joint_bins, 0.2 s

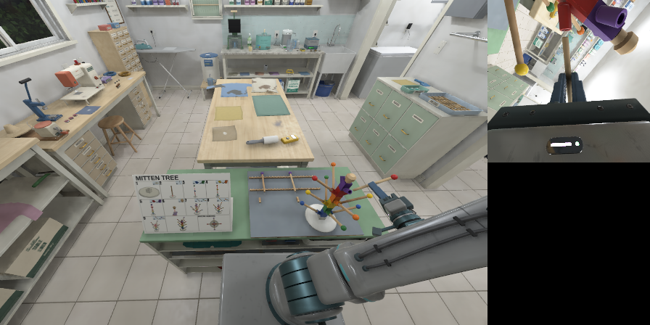R joints 82 31 5 131 93 81 -113, 357 -339 1105, 99 11 -9, 0 65 76, 9. Torso joints 592. Base. Camera 4 149 1605, 69 -1 -72, -1 -100 0

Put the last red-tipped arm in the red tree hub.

128 128 128 129 129 128 127 0 128 128 128 128
